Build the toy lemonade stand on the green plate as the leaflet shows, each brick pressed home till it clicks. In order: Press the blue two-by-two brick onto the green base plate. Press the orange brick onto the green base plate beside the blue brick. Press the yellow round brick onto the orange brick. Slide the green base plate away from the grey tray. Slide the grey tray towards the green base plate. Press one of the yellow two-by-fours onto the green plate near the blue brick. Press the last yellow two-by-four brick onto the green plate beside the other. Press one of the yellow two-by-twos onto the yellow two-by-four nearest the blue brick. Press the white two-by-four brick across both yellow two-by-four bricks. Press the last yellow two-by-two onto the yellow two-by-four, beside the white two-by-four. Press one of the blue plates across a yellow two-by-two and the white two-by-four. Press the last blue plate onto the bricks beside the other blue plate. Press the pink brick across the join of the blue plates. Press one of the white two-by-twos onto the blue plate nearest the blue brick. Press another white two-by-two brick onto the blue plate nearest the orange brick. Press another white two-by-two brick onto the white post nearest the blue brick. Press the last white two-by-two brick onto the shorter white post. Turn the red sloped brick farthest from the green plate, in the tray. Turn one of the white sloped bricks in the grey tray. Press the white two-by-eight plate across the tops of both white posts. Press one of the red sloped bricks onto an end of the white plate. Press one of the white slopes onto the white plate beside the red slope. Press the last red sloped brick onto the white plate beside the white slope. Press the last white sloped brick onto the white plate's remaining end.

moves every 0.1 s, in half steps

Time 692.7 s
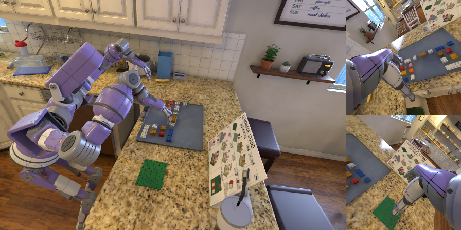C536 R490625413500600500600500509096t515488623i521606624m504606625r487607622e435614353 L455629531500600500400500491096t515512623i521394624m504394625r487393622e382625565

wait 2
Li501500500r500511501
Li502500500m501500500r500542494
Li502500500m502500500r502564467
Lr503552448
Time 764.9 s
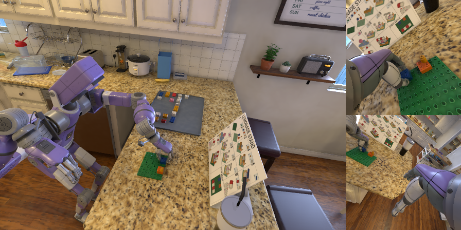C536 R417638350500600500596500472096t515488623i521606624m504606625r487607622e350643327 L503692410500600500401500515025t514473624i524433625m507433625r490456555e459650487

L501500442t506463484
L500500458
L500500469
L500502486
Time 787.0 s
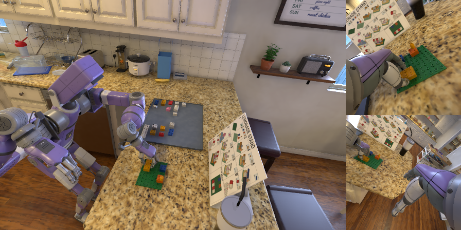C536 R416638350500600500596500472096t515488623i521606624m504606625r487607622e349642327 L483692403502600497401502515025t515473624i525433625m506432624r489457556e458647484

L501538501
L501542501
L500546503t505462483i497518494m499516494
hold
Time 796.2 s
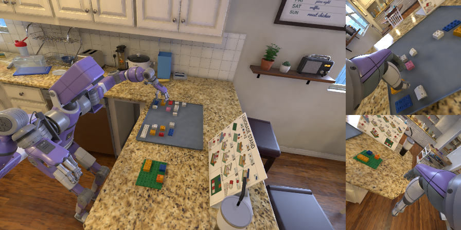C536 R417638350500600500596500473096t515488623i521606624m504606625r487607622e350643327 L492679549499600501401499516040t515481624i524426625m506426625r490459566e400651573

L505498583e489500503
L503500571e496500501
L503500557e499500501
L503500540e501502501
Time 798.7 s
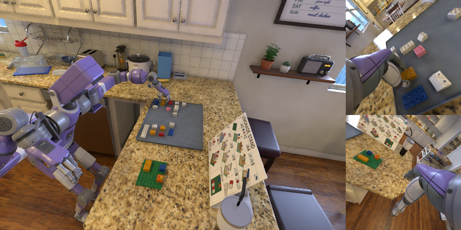C536 R417638350500600500596500472096t515488623i521606624m504606625r487607622e349642327 L496693563500600500401500515030t515477625i524433625m506433625r490459566e399652573

Lt501484496i499508498m500505498r500500499
Lt503469490i498515496m500512495r500500497
Lt504461484i497520493m499518492
Lt505463485r500500497
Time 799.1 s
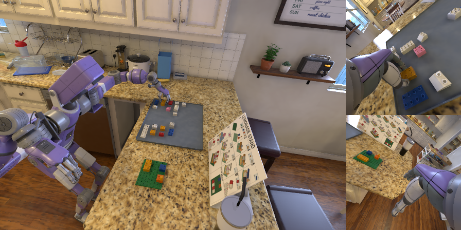C536 R417638350500600500596500472096t515488623i521606624m504606625r487607622e349642327 L496693563500600500401500515025t515473624i523433625m506433625r490459563e399652573

Li497521493m499519492r500500497
hold
Lt504463484m500518492r500500497
hold
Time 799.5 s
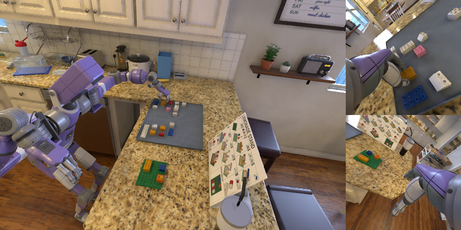C536 R417638350500600500596500472096t515488623i521606624m504606625r487607622e349642327 L496693563500600500401500515025t515474624i522434625m506434625r490459560e399652573

Lr500499497
L500492500
L500476500
L499460490m499517493r500499498
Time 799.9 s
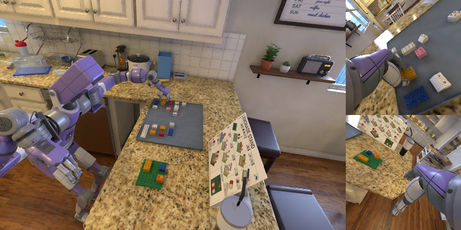C536 R417638350500600500596500472096t515488623i521606624m504606625r487607622e349642327 L496689562500600500401500515025t515474624i523434625m506434625r490458557e400652573

L498450473
L497454449
L494470421
L491486401
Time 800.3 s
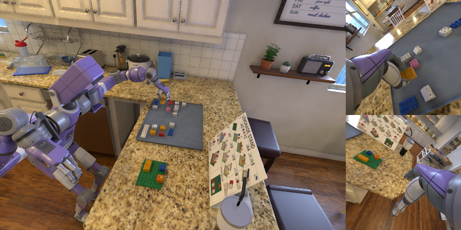C536 R417638350500600500596500472096t515488623i521606624m504606625r487607622e349642327 L495681549500600500401500515025t515474624i522433625m506433625r490458556e402651572

L490496397
L491500395
L491502398
L491502395
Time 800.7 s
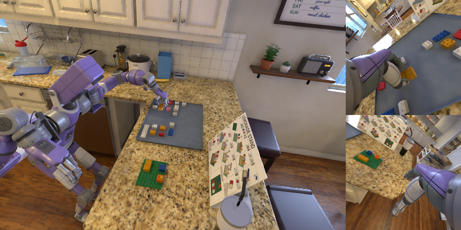C536 R417638350500600500596500472096t515488623i521606624m504606625r487607622e349642327 L493681526500600500401500515025t515474624i522433625m506433625r490458556e407650571

L491502395
Re499500501 L491502393e552492476
L491502395499500499500e558490470
L490500394e563490467
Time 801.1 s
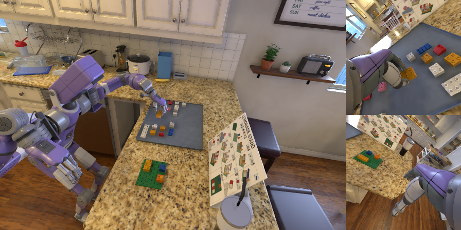C536 R417638350500600500596500472096t515488623i521606624m504606625r487607622e349642327 L491682503500600500401500515025t515474624i522433625m506433625r490458556e419649565

L490502394e568492460
L490500394e570488449
L491502395e570488443
L491500398e568488435
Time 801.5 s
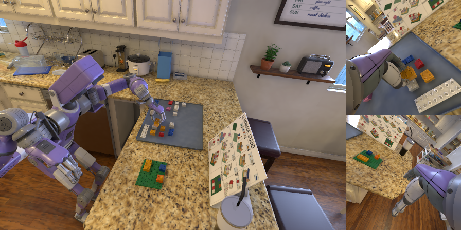C536 R417638350500600500596500472096t515488623i521606624m504606625r487607622e350643327 L489682479500600500401500515025t515474624i522433625m506433625r490458556e434647554

L490502397e566488428
L491502395e563488422
L491500393e559492415
L491500395e552490411
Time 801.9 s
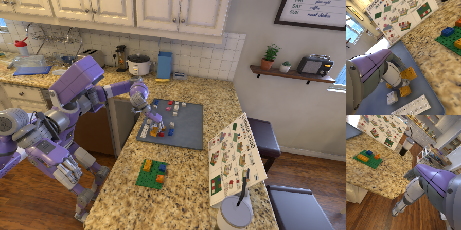C536 R417638350500600500596500472096t515488623i521606624m504606625r487607622e350643327 L486682456500600500401500515025t515474624i522433625m506433625r490458556e448644537

L491502395499500499500t503463484i499521492r500499500e545488409
L490502397
L490502397
L491500395
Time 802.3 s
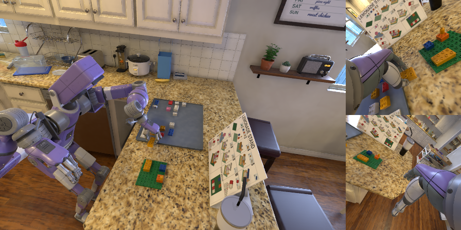C536 R417638350500600500596500472096t515488623i521606624m504606625r487607622e350643327 L484682433501600500401501515025t513474624i525435625m506433625r490457556e456643516

L490500394e516492395
L490500394e508490395
L490500394e501494397
L491502398e494496398
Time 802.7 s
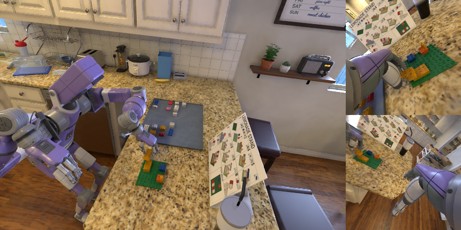C536 R417638350500600500596500472096t515488623i521606624m504606625r487607622e350643327 L482682410500600500401500515025t513474624i525435625m506433625r490457556e458641493

L491502401e487498402
L493500411e483498412
L494502424
L495506439t506463484i496520493
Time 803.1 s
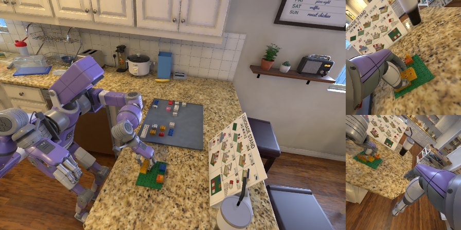C536 R417638350500600500596500472096t515488623i521606624m504606625r487607622e350643327 L480683392500600500401500515025t513474624i525435625m506433625r490457556e455641473

L496510453
L498510473
L499506490499500499500
hold
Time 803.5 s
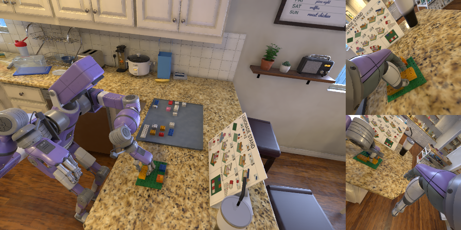C536 R417638350500600500596500472096t515488623i521606624m504606625r487607622e350643327 L480684386501600499401501515025t514474624i524434625m506433625r490457556e452642466

hold
hold
L503506500499494499500
L503514500499490499500t507463484
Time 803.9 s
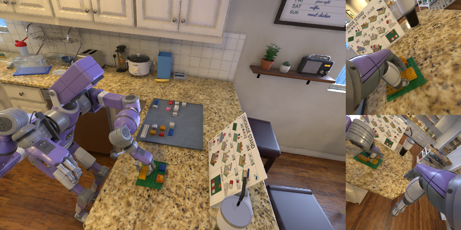C536 R417638350500600500596500472096t515488623i521606624m504606625r487607622e350643327 L480685387502600498401502512025t514474624i524434625m506433625r490457556e452642466

L500522500500492500500
L500528500
L500526503
L500520503
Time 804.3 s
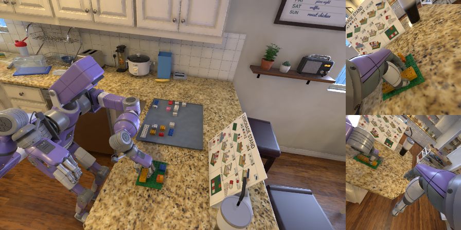C536 R417638350500600500596500472096t515488623i521606624m504606625r487607622e350643327 L480691387501600499400502510025t516474624i524434625m506433625r490457556e452646466

L501510501
L501504501
L504506501
hold
L504506501
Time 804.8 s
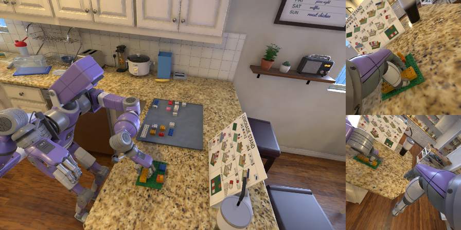C536 R417638350500600500596500472096t515488623i521606624m504606625r487607622e350643327 L480691387502600498401502510025t516474624i524434625m506434625r490457556e453646466

L506508500
L504512501
L501518501
L501522501e500504497
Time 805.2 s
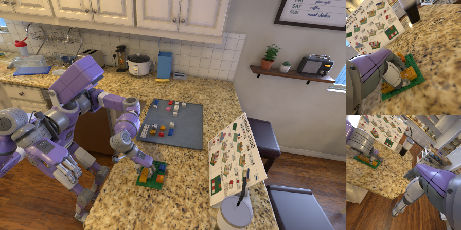C536 R417638350500600500596500472096t515488623i521606624m504606625r487607622e350643327 L481691387502600498401502510025t516474624i524434625m506434625r490457556e453646466

L501528501e500506497
L501534501t504462484
L501538501
L501538501
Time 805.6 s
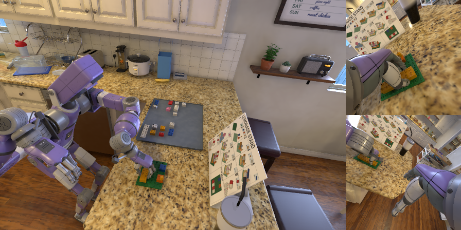C536 R416638350500600500596500472096t515488623i521606624m504606625r487607622e349642327 L481692387503600497401503510025t516474624i524435625m506434624r490457556e453646466

hold
hold
L501518501
L501504501
L501502501
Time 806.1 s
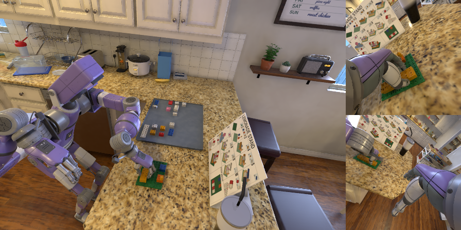C536 R417638349500600500596500472096t515488623i521606624m504606625r487607622e349642327 L481691387502600498401502510025t516475624i524435625m506434624r490457556e453646466

hold
hold
L500502503500506500500
L500502503500510500500
hold
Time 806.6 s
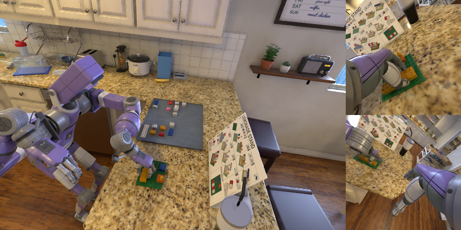C536 R417638350500600500596500473096t515488623i521606624m504606625r487607622e349642327 L481691387502600498401502514025t516474624i524434625m506434624r490457556e453646467

L500504500501502501500
hold
L501504501
L501504501
L500506500500500500500
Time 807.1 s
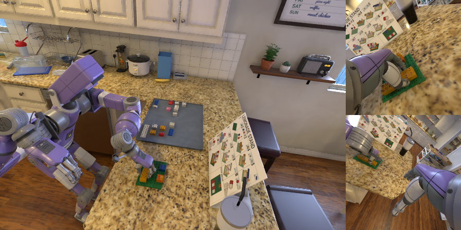C536 R417638350500600500596500472096t515488623i521606624m504606625r487607622e349642327 L481692387502600499401502515025t516474624i524434625m506434624r490457556e453646468

L500510500
L500516500
L500520500
L500524500
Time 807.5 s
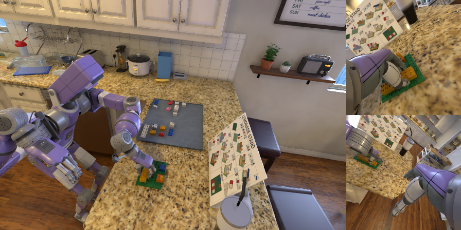C536 R417638350500600500596500472096t515488623i521606624m504606625r487607622e349642327 L481692387502600498401503515025t516474624i524434625m506434624r490457556e453647468

L500528500
L501532501
L501528501
hold
L500528500
hold
L500526500t503470489i498515495m500512495
L500516500t501489498i499505499m500504499
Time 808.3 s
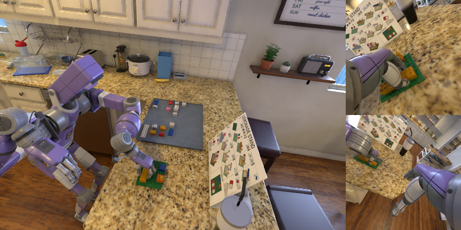C536 R417638350500600500596500472096t515488623i521606624m504606625r487607622e349642327 L481693387502600498401503514025t515474624i524434625m506434624r490457556e453647468

L500506500t500501500i500499500m500499500
L500502500t500501500i500499500
L500500500t500502500i500498500m500499500e500494500
L500496500t500502500i500498500m500498500e500490500
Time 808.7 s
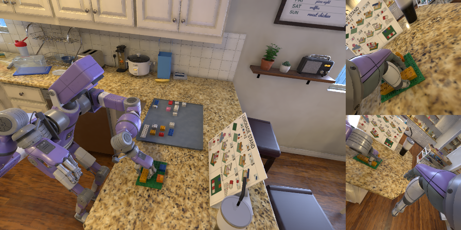C536 R417638350500600500596500472096t515488623i521606624m504606625r487607622e350643327 L481693387502600499401502515030t516477624i524432625m506432624r490457556e453647468

L500492500t500506500i500495500m500494500r500501502
L500482500i500494500m500492501r500501505
L500472503t500503500m500495501r500501505
L501460510i500498500m500499501r500501505
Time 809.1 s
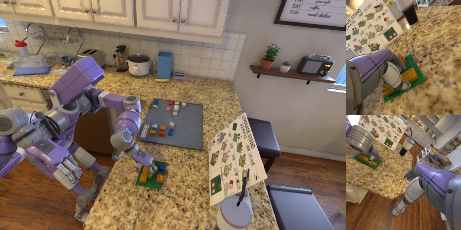C536 R417638350500600500596500472096t515488623i521606624m504606625r487607622e350643327 L481689387502600499401502515042t515482624i524426625m506425625r490458560e453644468

L503456523t500499500r500501505
L507464549r500501504
L513476578501498501500r500501503e520484573
L516486600r500501502e520488593
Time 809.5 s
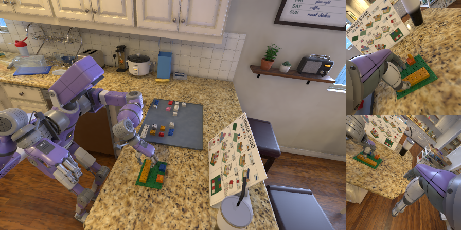C536 R417638349500600500596500473096t515488623i521606624m504606625r487607622e350643327 L482681398502600499401502514040t515481624i524426625m506426626r490459565e456640478

L516494606501498501500e516498603
L515498607501498501500e510504603
L516498609501498501500e502504603
L517498613501496501500e495504605
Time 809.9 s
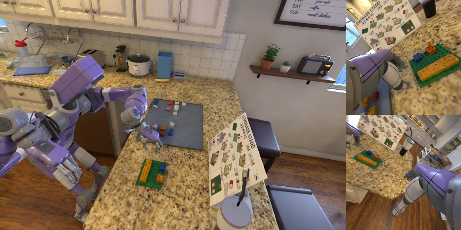C536 R417638349500600500596500472096t515488623i521606624m504606625r487607622e349643327 L485680419502600499401502513040t515481624i524426625m506426626r490460566e458640501

L516500609e488506600
L516498609503498503500e478506602
L516498606e474506595
L517498607501498501500e466510593
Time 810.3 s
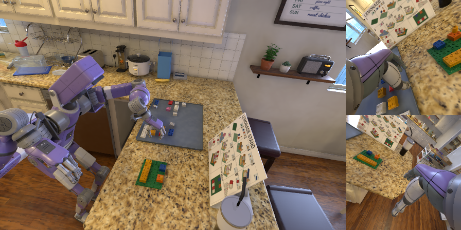C536 R417638350500600500596500473096t515488623i521606624m504606625r487607622e350643327 L490680446501600500401501511040t515481624i524426625m506426626r490460566e454642523

L517498607501496501500e461510588
L516498606e455508585
L515498599501498501500
L513498586
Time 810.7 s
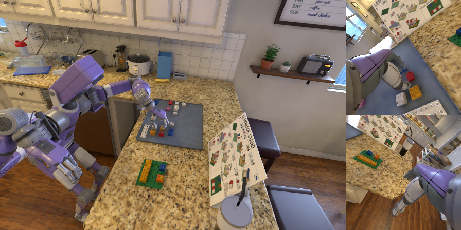C536 R417638350500600500596500473096t515488623i521606624m504606625r487607622e349642327 L493679469500600501400500509040t515481624i524426625m506426626r490460566e445644542

L512498576501498501500
L509500559
L507500544
L503500523
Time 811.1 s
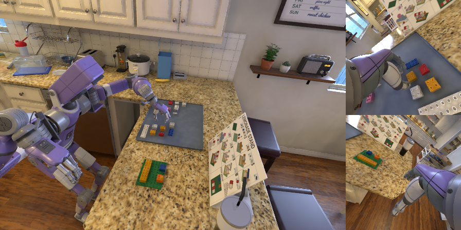C536 R417638350500600500596500472096t515488623i521606624m504606625r487607622e349643327 L495679483500600501400499508040t515481624i524426625m506426626r490460566e437646551

L501500507
hold
hold
L510516493t500499500
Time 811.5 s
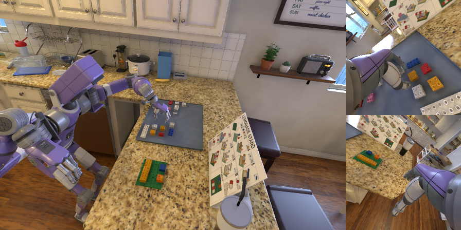C536 R417638350500600500596500472096t515488623i521606624m504606625r487607622e349642327 L495679483500600501400500508040t515481624i524426625m506426626r490460566e437646551

L520532486497500500500
L518548487
L511554494e504512496
L506546497
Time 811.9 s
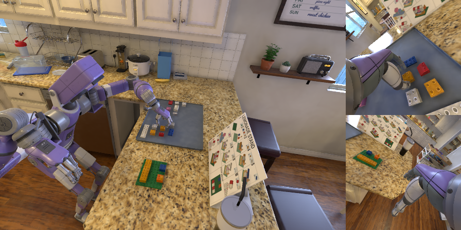C536 R417638350500600500596500472096t515488623i521606624m504606625r487607622e350643327 L499688481499600500400499508040t516481624i524426625m506426626r490460566e439649550

L501532499
L500518500
L500506500
hold
hold
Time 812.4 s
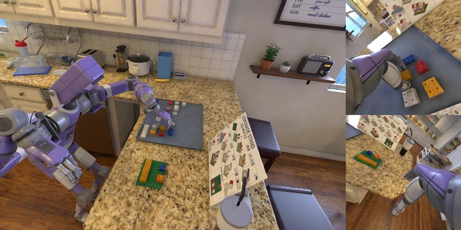C536 R417638350500600500596500472096t515488623i521606624m504606625r487607622e350643327 L499693481499600500400499508040t516481624i524426625m506426626r490460566e439650550

Lt499497500i500503500m500503500
Lt499495500i500505500m500505500
Li500505500m500505500
Lt500496500i500505500m500505500
Lt500496500i500505500m500505500
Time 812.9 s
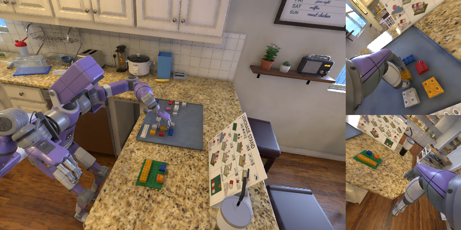C536 R417638350500600500596500472096t515488623i521606624m504606625r487607622e350643327 L499693481499600500400499508030t515476624i524431625m506431626r490460566e439650550

Lt500501500i500505500m500503500
Lt501492498i500503499m500504498
Lt502476493i499509497m500510496r500500497
Lt504463486i498515495m499516493
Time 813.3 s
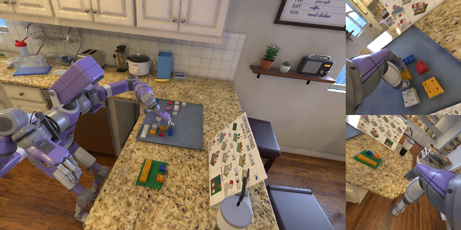C536 R417638350500600500596500472096t515488623i521606624m504606625r487607622e350643327 L499693481499600500400499508027t515475624i524433625m506433625r490460565e439650550

Lt504462484i497518494m499517492r500500497
Lt504462484i497519493m499519491r500500497
Li497520493r500500497
Li498520493m500519492r500500497
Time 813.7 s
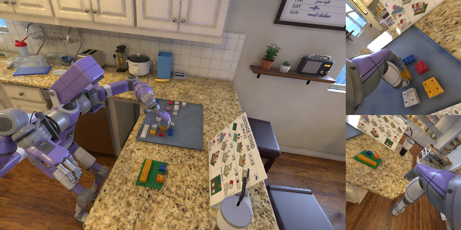C536 R417638350500600500596500472096t515488623i521606624m504606625r487607622e350643327 L499693481499600500400499508025t515474624i523433625m506433625r490460561e439650550

Lr500500497
hold
Lr500499498
L500498500
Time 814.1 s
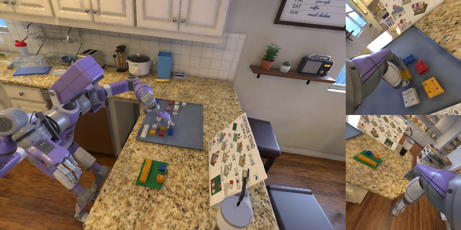C536 R417638350500600500596500472096t515488623i521606624m504606625r487607622e350643327 L499693481499600500400499508025t515474624i524433625m507433625r490460558e439650550

L500484500
L499466496r500499499
L496452482
L491448460
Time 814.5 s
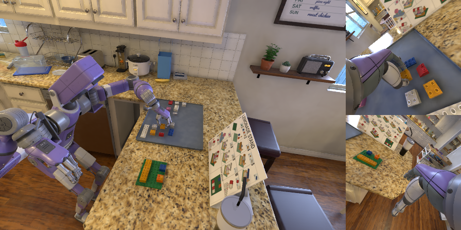C536 R417638350500600500596500472096t515488623i521606624m504606625r487607622e350643327 L499686479500600500400500508025t515474624i524433625m507433625r490458557e440648549

L486466432500502500500r500499499
L481482408e544480439
L478496394500502497500e548482423
L478500391500502497500e545486418
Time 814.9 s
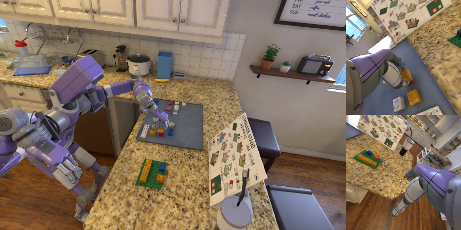C536 R417638350500600500596500472096t515488623i521606624m504606625r487607622e350643327 L495681461501600500400501510025t515474624i524433625m507433625r490457556e448644536

L477504393500504500500
L477504393
L477504393499502499500
L477502393499502499500e524494402
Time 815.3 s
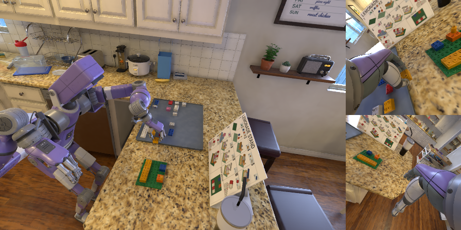C536 R417638350500600500596500472096t515488623i521606624m504606625r487607622e349642327 L490682437501600500401501511025t515474624i524434625m507433625r490457556e457643515

L478502400499504499500e514486409
L478502403
L481502417499502499500
L484506428
